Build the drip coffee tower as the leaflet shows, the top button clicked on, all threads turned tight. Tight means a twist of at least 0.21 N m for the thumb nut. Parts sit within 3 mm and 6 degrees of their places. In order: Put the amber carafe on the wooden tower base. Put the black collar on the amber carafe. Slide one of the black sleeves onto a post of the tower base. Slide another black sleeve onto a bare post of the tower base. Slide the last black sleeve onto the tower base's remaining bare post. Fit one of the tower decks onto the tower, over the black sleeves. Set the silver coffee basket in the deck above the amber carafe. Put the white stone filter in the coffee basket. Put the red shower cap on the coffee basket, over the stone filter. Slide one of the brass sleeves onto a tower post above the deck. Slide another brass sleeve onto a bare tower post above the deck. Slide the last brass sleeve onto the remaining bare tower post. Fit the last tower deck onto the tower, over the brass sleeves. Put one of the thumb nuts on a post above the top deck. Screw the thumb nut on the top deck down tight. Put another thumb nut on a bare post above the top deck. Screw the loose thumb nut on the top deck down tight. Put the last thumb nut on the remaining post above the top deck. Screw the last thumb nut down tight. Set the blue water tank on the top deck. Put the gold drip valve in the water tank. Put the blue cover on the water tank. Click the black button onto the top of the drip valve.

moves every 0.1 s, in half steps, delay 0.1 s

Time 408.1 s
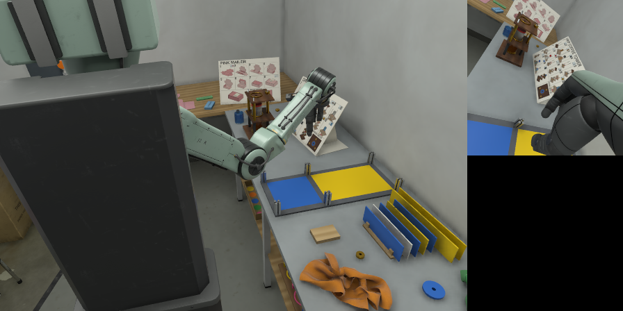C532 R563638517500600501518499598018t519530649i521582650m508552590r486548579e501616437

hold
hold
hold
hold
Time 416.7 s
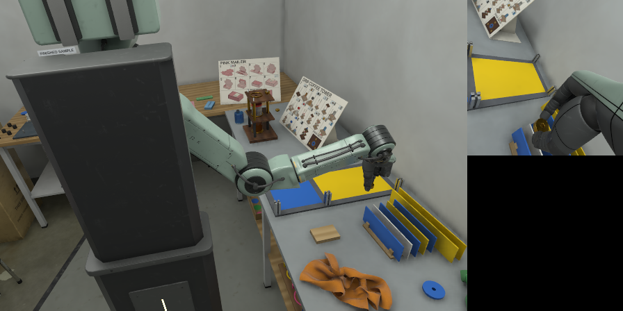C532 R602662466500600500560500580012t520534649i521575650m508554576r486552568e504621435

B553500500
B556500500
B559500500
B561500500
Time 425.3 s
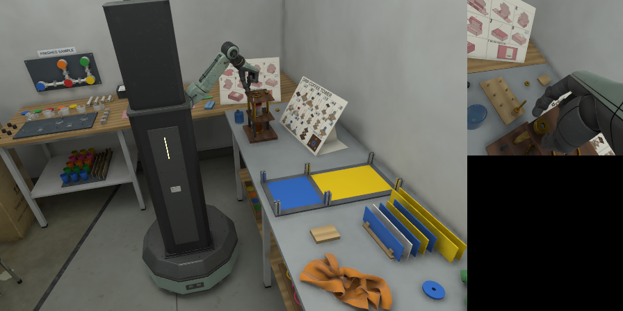C532 R509649663500600500576500565004t502540648i539570650m508554582r486551573e425644617

Rt508510499i494491498r500500501
Rt508506500i495495499
R500500503t509504500
Rt509504499i495496498
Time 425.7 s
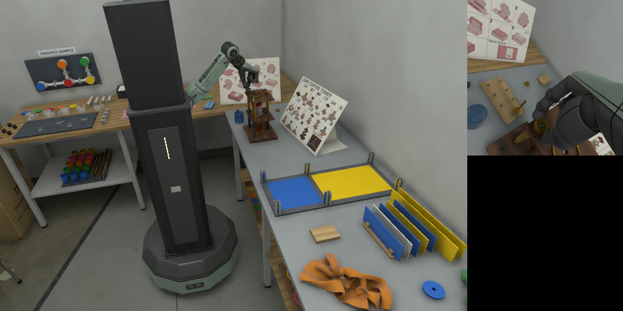C532 R509649663500600500576500565001t504541649i535568650m508554583r486551574e425644617

Rt510504499i494497498
Rt512505498i493497497
Rt513505498i493497498m500500501r500500501
Rt513507498i493495498
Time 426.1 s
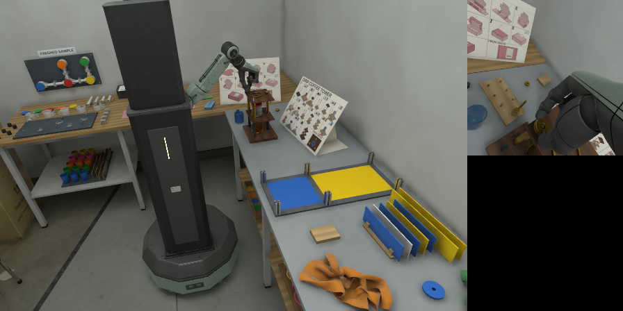C532 R510649663500600500576500565008t511536648i528573650m508554583r486551574e425644617

Rt511508498i494494498
Rt509509498
Rt505499499i498502500
Rt503496499i499505500
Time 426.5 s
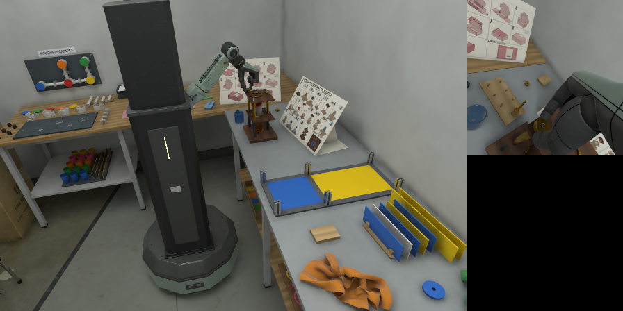C532 R510649663500600500576500565011t519534649i521575650m508554584r486551575e425644617

Rt501496500i499505500
Rt495497500i504503500
Rt487501500i511499500
Rt482507500i516494500
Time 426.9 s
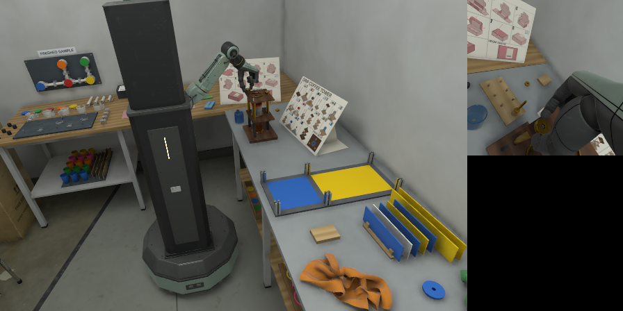C532 R509649663500600500576500565017t515531648i525579650m508554584r486551575e425644617

Rt485509500i515492500
Rt493510500i507491500
Rt502510500i499491499
Rt507510499i494490498
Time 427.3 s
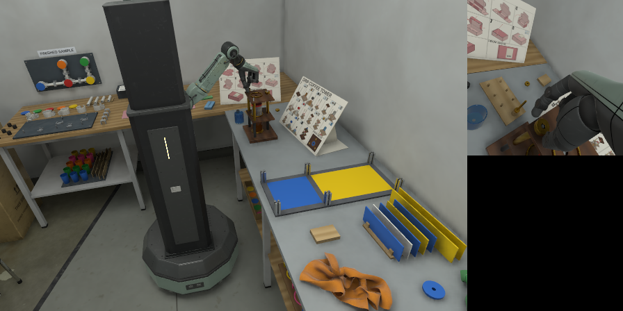C532 R509649663500600500576500565002t502541648i538569650m508554584r486551575e425644617

Rt509506500
Ri496496499
Rt509504499i496497498
Rt510504499i495497498
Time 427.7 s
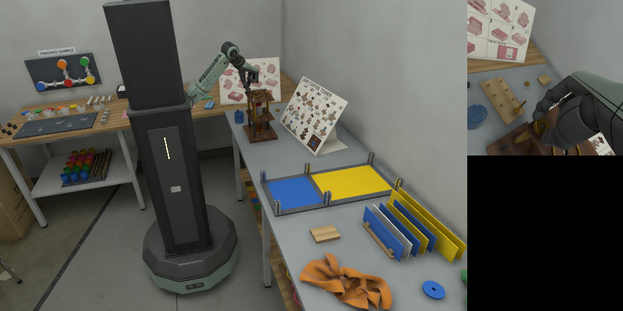C532 R509649663500600500576500565001t505541649i535568650m508554584r486551575e425644617

Rt511504499i493497498
Rt512504498i492497498
Rt513505498i492496498
Rt513507498i493494498
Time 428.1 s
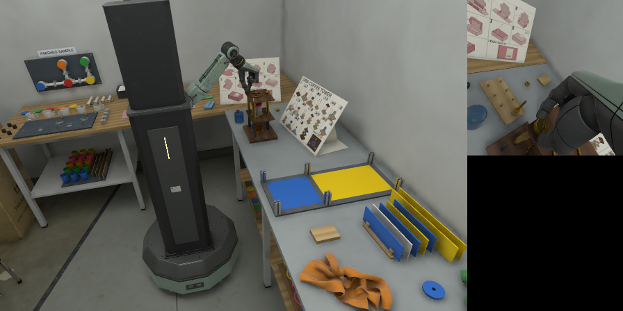C532 R509649663500600500576500565010t512535648i526574651m508554584r486551575e425644617

Rt511509498
Rt506500500i497501500
Rt503497500i499503500
Rt501495499i499505499
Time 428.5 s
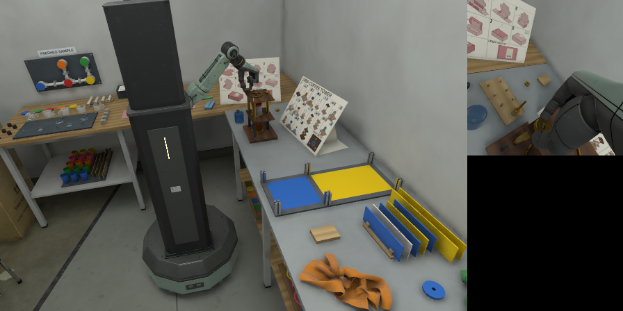C532 R509649663500600500576500565013t521533649i521577651m508554584r486551575e425644617

Rt498496499i502504499
Rt490499500i508501500
Rt484505500i515496500
Rt483509500i516491500
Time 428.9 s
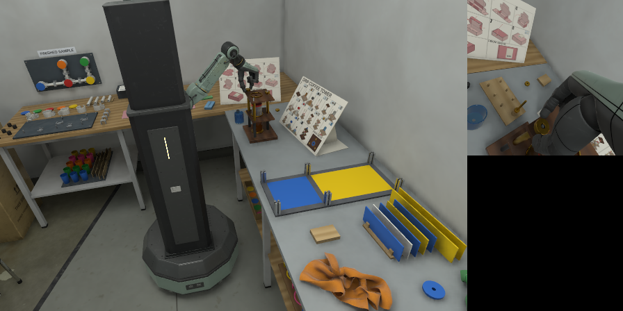C532 R509649663500600500576500565016t511531648i529579650m508554584r486551575e425644617

Rt489510500i510491500
Rt499510500i502491499
Rt506510499i496491498
Rt508509499i494491498
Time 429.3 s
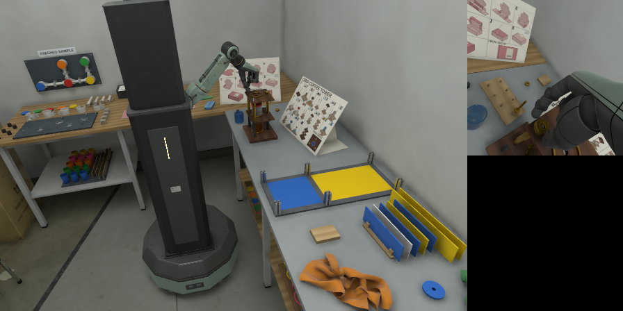C532 R509649663500600500576500565000t503541648i537567650m508554584r486551575e425644617

Rt508505500i495495499
Rt508504500i495496499
Rt510504499i495496498
Rt511504499i494497498
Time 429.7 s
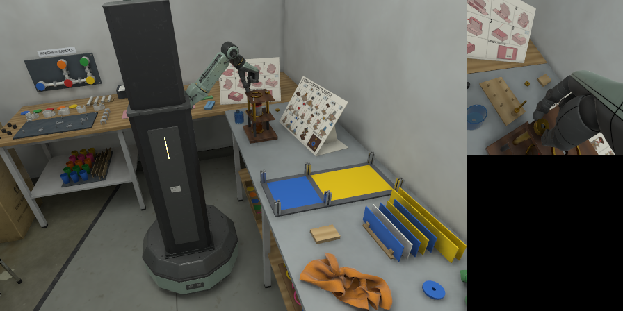C532 R509649663500600500576500565003t505540648i533569651m508554584r486551575e425644617

Rt512505498i493497497
Rt513506498i492496497
Rt513507498i493494498
Rt512508498i495493498
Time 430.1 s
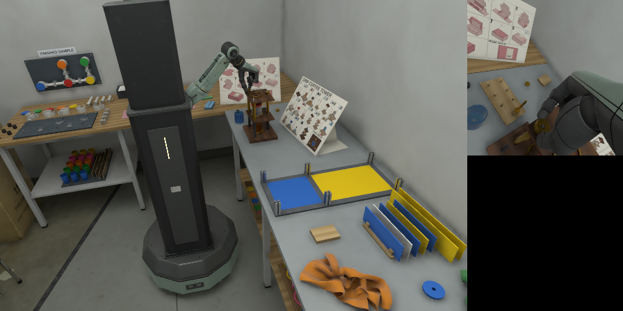C532 R509649663500600500576500565011t515535649i524575650m508554584r486551575e425644617

hold
Rt503499499i498502500
Rt501496499i499505500
Rt498496500
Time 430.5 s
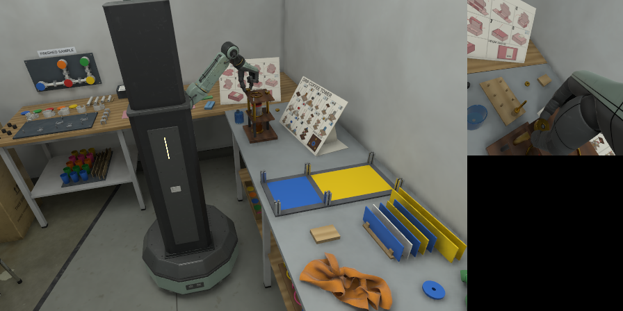C532 R509649663500600500576500565014t522533648i521577651m508554584r486551575e425644617

Rt492498500i505503500
Rt485502500i512498500
Rt482507500i516493500
Rt486510500i513491500
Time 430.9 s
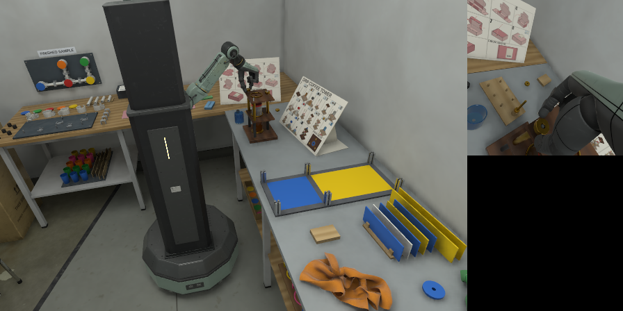C532 R509649663500600500576500565014t507533648i533577651m508554584r486551575e425644617

Rt495509500i505491499
Rt504510499i498491498
Rt508510499i494490498
R500500500t509506500i495494499
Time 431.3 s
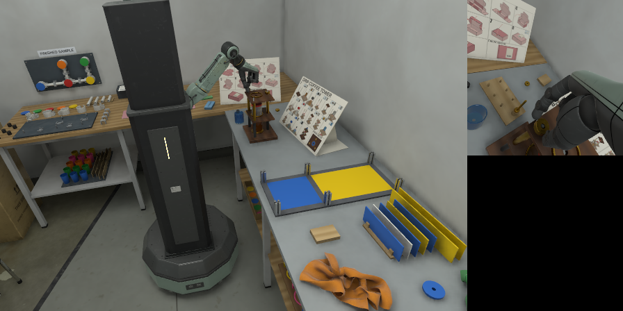C532 R509649663500600500576500565000t503541648i536567650m508554584r486551575e425644617

hold
Rt510505499i496496498
Rt511505499i495497498
Rt512505498i493497497
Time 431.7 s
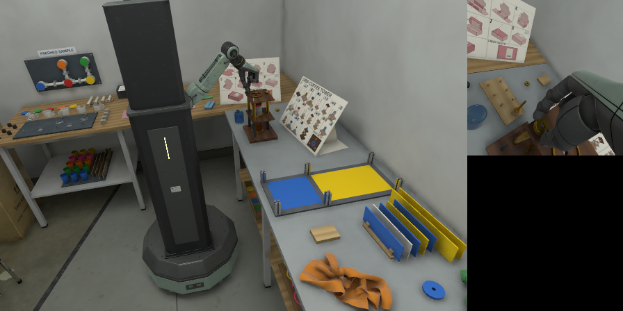C532 R510649663500600500576500565004t506539649i533570650m508554584r486551575e425644617

Rt512505498i492496498
Rt512506498i492495498
Rt512508498i494494498
hold
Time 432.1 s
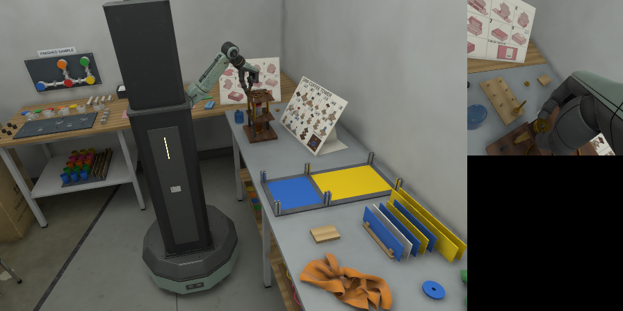C532 R510649663500600500576500565011t516535649i523574651m508554584r486551575e425644617

Rt505500499i498502500
Rt503497499i499504500
Rt502495500i499505500
Rt497497500i503504500
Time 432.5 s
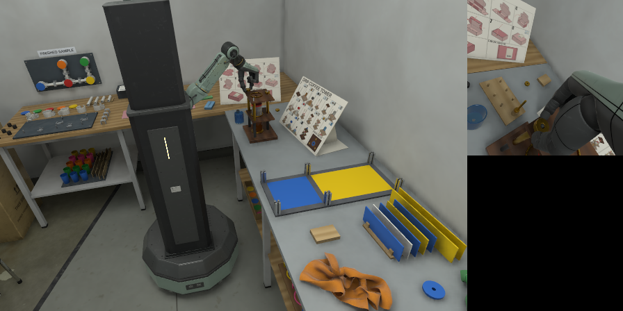C532 R509649663500600500576500565015t521532648i521578651m508554584r486551575e425644617

Rt489500500i510500500
Rt482506500i515495500
Rt483509500i515491500
Rt491510500i508491500
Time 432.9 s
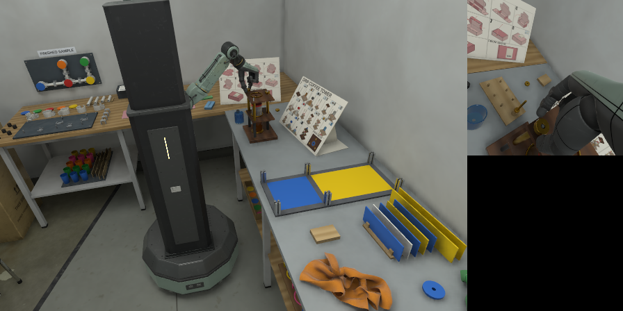C532 R509649663500600500576500565011t504535649i536575651m508554584r486551575e425644617

Rt500510500i500491499
Rt507510499i495490498
Rt508509499i494491497
Rt508505499i496496498
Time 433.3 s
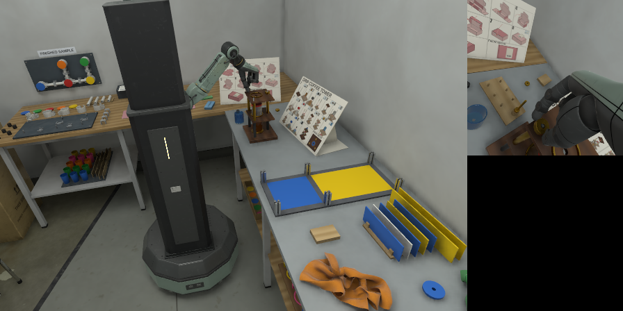C532 R509649663500600500576500565000t503542648i536567650m508554584r486551575e425644617

Rt509504499i496497498
Rt510503499i495497498
Rt511503499i494497498
Rt512504499i493497498
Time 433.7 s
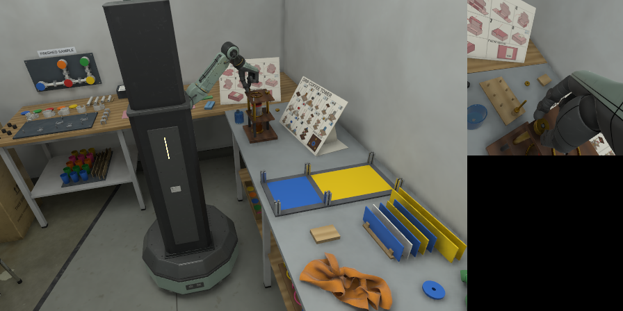C532 R510649663500600500576500565005t507539648i532570650m508554584r486551575e425644617

Rt513505498i492496498
Rt513507498i493495498
Rt512508498i495493498
hold
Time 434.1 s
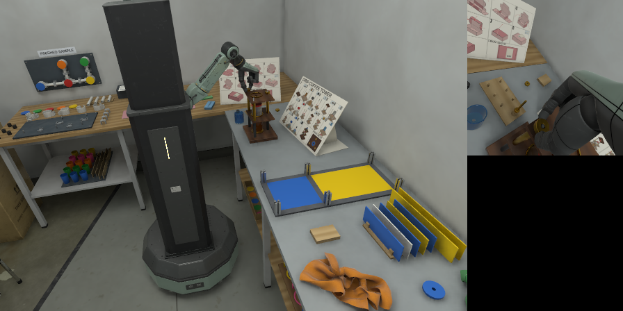C532 R509649663500600500576500565011t518535649i522575651m508554584r486551575e425644617

Rt503498500i498503500
Rt502495500i499505500
Rt499495500i500505500
Rt492498500i507502500
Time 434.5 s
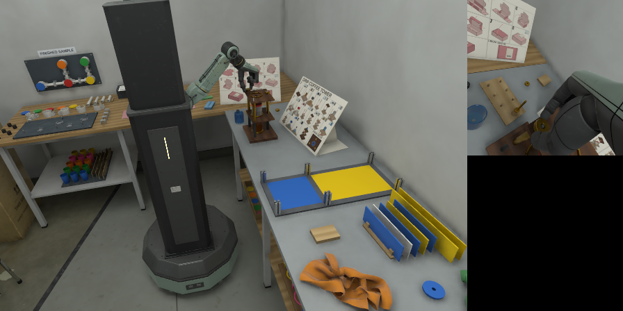C532 R509649663500600500576500565017t521531649i521579651m508554584r486551575e425644617

Rt484504500i514497500
Rt482509500i517492500
Rt487510499i511491499
Rt497509499i503491499
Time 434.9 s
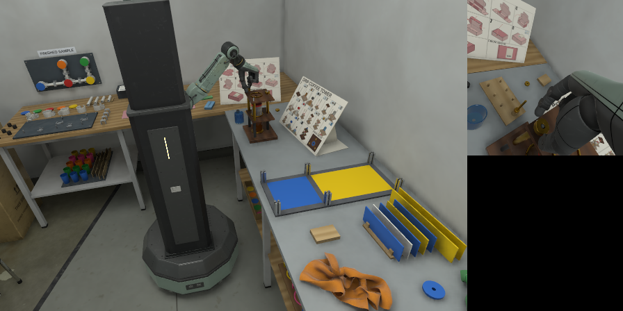C532 R509649663500600500576500565007t502537649i538573651m508554584r486551575e425644617

Rt505509499i496491498
Rt508509499i494490498
Rt508506500i495494499
Rt508505500i496495499
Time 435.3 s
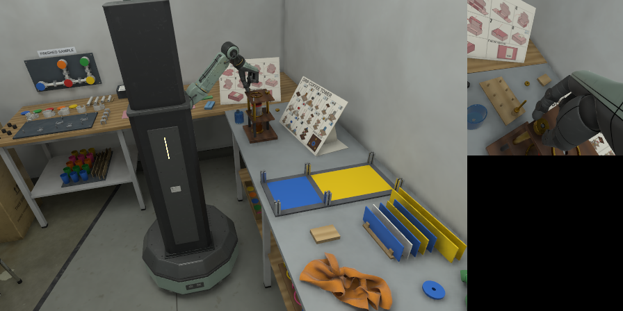C532 R509649663500600500576500565000t504542648i536568650m508554584r486551575e425644617

Rt509504499i495496498
Rt511504499i494497498
Rt512504498i493497497
Rt514505498i493496497
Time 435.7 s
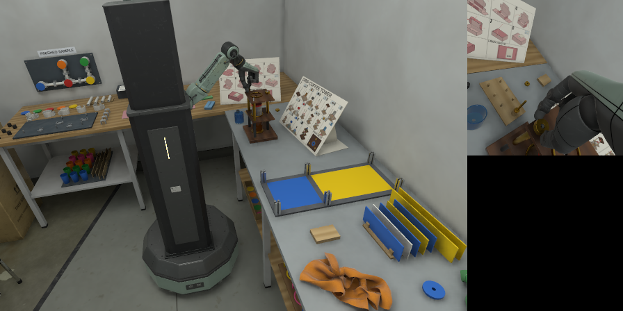C532 R509649663500600500576500565006t508538648i530572651m508554584r486551575e425644617

Rt513506498i493495498
R500500500t512508498i494493498
Rt509509498
Rt505499500i498502500
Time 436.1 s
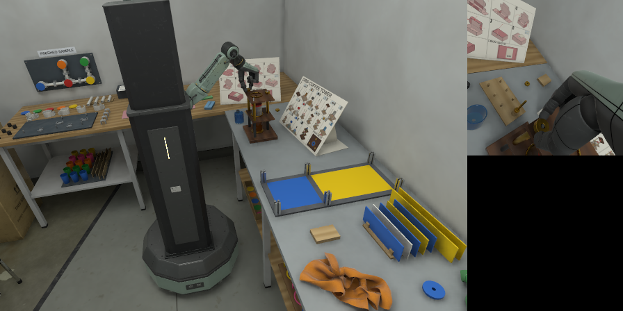C532 R509649663500600500576500565011t519535648i521575651m508554584r486551575e425644617

Rt503496500i499504500
Rt501495500i499505500
Rt495497500i504503500
Rt487501500i511499500
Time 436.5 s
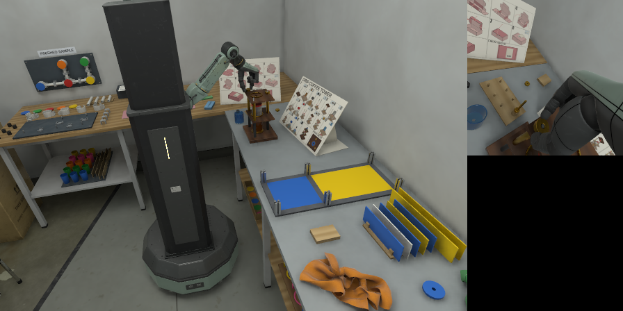C532 R509649663500600500576500565018t520530648i521580651m508554584r486551575e425644617

Rt482507500i516494500
Rt484510500i514491500
Rt493510499i507491499
Rt502510499i499491498
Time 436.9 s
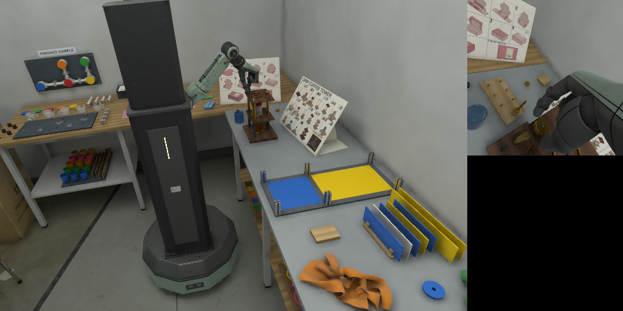C532 R509649663500600500576500565005t501539648i539571651m508554584r486551575e425644617

Rt508510499i495490498
Rt509506500i495493499
Ri496495499
Rt509504499i495496498
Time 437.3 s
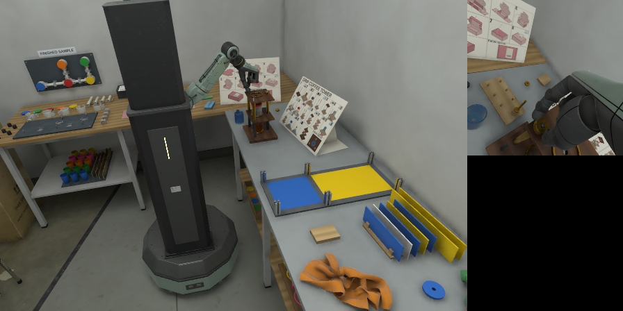C532 R510649663500600500576500565000t504541648i536568650m508554584r486551575e425644617

Rt510504499i494497498
Rt512504499i493497498
Rt513504499i493497498
Rt514506498i493495497
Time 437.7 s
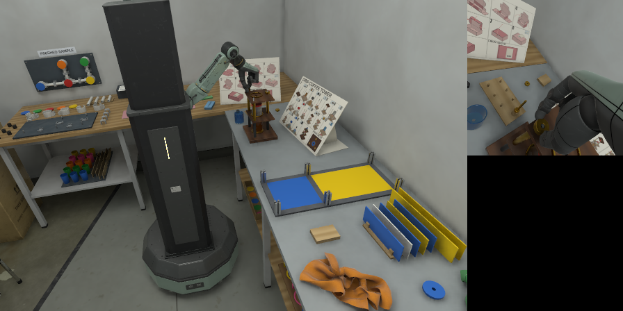C532 R509649663500600500576500565007t509537648i529572651m508554584r486551575e425644617

Rt513507498i493494498
Rt511508498
Rt506500500i497501500
Rt503497500i498503500
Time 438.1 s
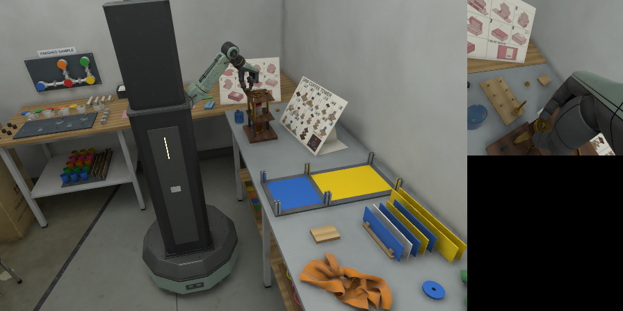C532 R509649663500600500576500565012t520534649i521576651m508554584r486551575e425644617

Rt502495499i499505499
Rt497496499i501504499
Rt490499500i508501500
Rt483505500i515496500
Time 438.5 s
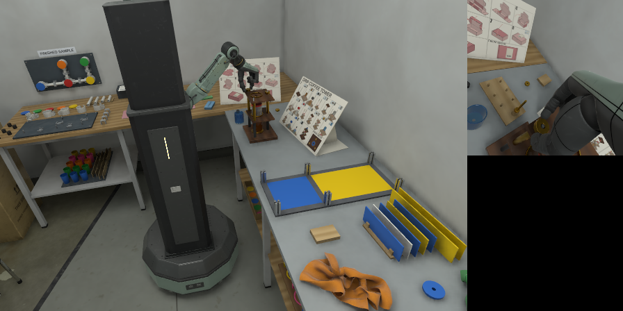C532 R509649663500600500576500565018t517530648i523580650m508554584r486551575e425644617

Rt483509500i516491500
Rt489510500i510491500
Rt499510500i502491500
Rt506510499i496491498
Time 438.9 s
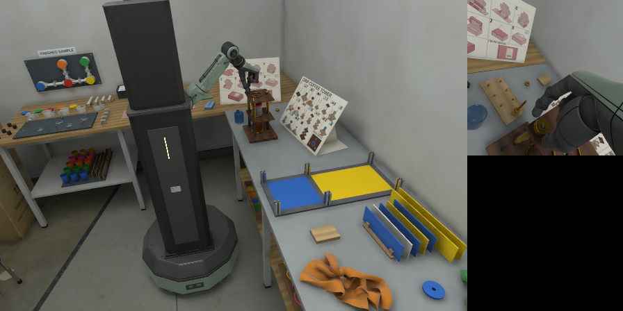C532 R509649663500600500576500565003t501540648i539570651m508554584r486551575e425644617

Rt508509499i494491497
Rt508505500i495495499
Rt508504500i495496499
Rt510504499i495496498
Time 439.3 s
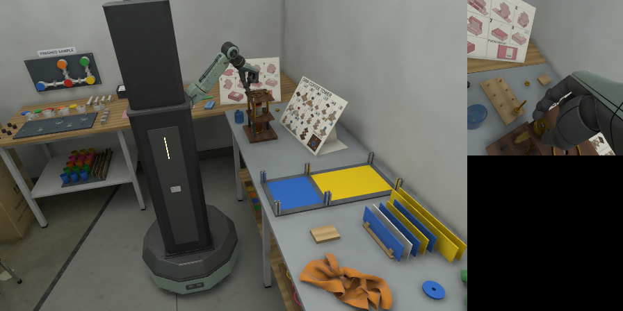C532 R509649663500600500576500565001t504541648i535568651m508554584r486551575e425644617

Rt511504499i494497498
Rt512504498i493497497
Rt513505498i492496497
Rt513507498i493495498
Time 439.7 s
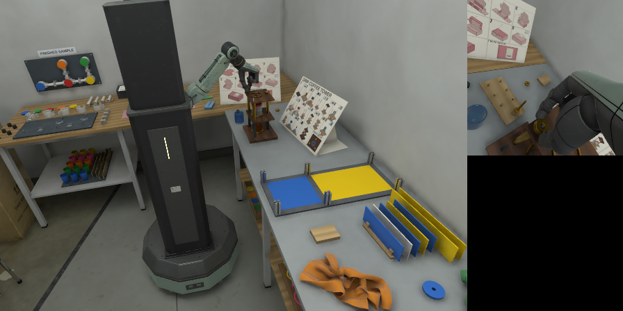C532 R510649663500600500576500565009t511536648i527573650m508554584r486551575e425644617

Rt512508498i495493498
Rt510509498
Rt504498500i498502500
Rt502495500i499505500
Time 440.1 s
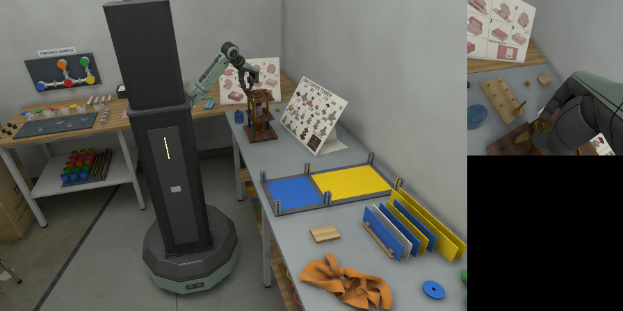C532 R510649663500600500576500565012t520534649i521576651m508554584r486551575e425644617

Rt500495500
Rt494498500i506503500
Rt486503500i513498500
Rt482508500i517493500
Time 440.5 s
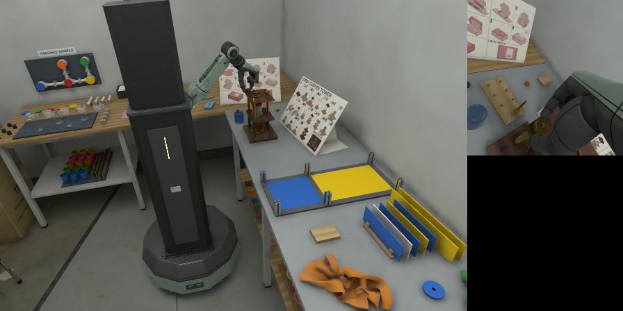C532 R509649663500600500576500565017t514531649i527580651m508554584r486551575e425644617

Rt486510500i512491500
Rt495509499i505491499
Rt503510499i497490498
Rt507509499i494490498
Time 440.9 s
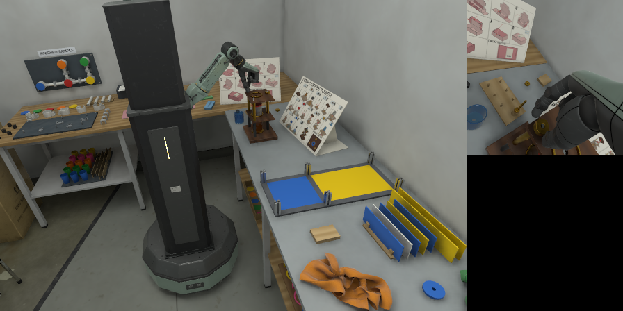C532 R509649663500600500576500565001t502541648i538568650m508554584r486551575e425644617

Rt508506500i495494499
Rt508505500
Rt509504499i495496498
Rt510504499i494497498
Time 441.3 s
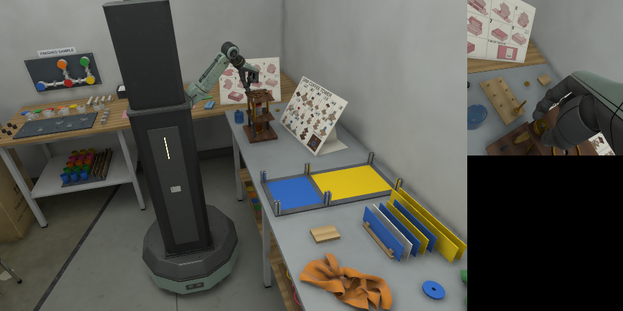C532 R509649663500600500576500565002t504541648i535568651m508554584r486551575e425644617

Rt512504498i493497497
Rt513505498i493496497
Rt514506498i493495498
Rt512507498i493494498
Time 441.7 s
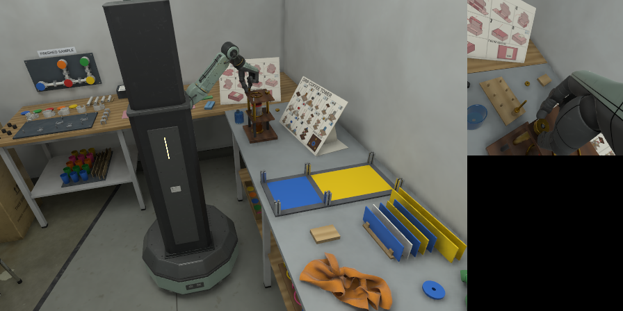C532 R509649663500600500576500565010t513535648i526574650m508554584r486551575e425644617

Rt511509498
Rt505500500i497501500
Rt503497500i499504500
Rt501495500i499505500
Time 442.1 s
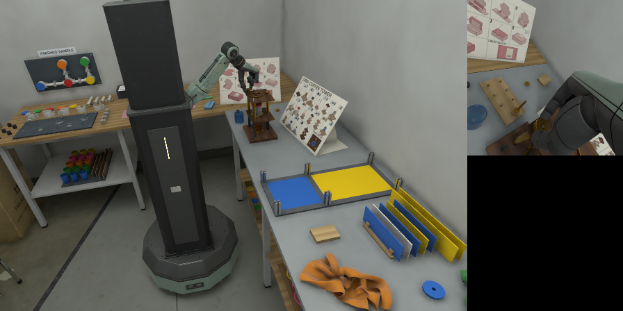C532 R509649663500600500576500565013t521533649i521577651m508554584r486551575e425644617

Rt496497500i503503500
Rt488500500i510500500
Rt483506500i516495500
Rt484509500i516492500
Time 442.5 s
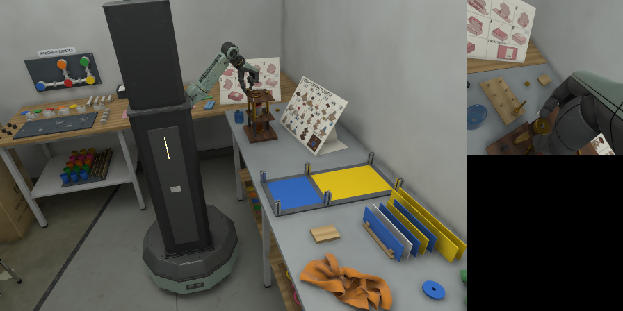C532 R509649663500600500576500565015t510532649i530578651m508554584r486551575e425644617

Rt491510499i508491499
Rt500510499i500491499
Rt507510499i495490498
Rt508509499i494491498
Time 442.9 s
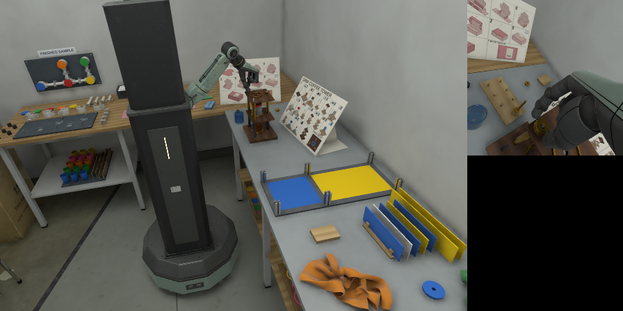C532 R509649663500600500576500565000t503542648i537567650m508554584r486551575e425644617

Rt508505500i495495499
Rt508504499i495496498
Rt510504499i495496498
R500502500t512504499i494497498
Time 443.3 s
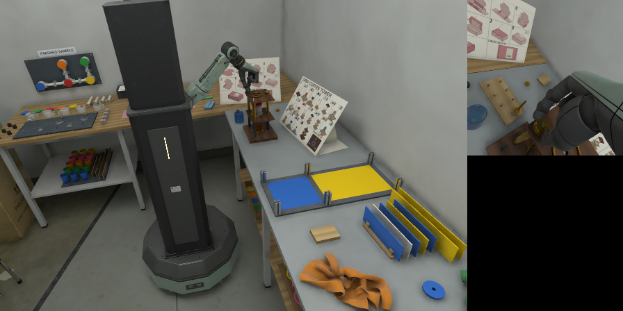C532 R509649663500600500576500565003t505540648i533569650m508554584r486551575e425644617

Rt513504499i493497498
Rt514505498i493496497
Rt513507498i493494498
Rt511508498i495493498
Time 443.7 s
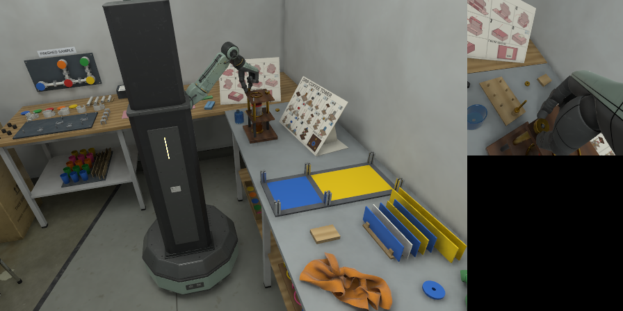C532 R509649663500600500576500565010t515535648i525575650m508554584r486551575e425644617

hold
Rt504498500i498503500
Rt502495500i499505500
Rt499495500i500505500
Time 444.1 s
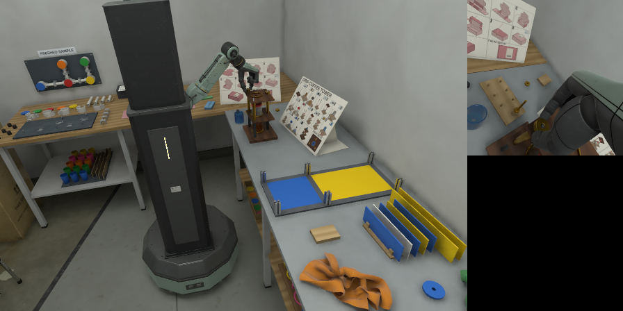C532 R509649663500600500576500565014t521533649i521578651m508554584r486551575e425644617

Rt492498500i507502500
Rt485504500i514497500
Rt482509500i516492500
Rt487510499i511491499
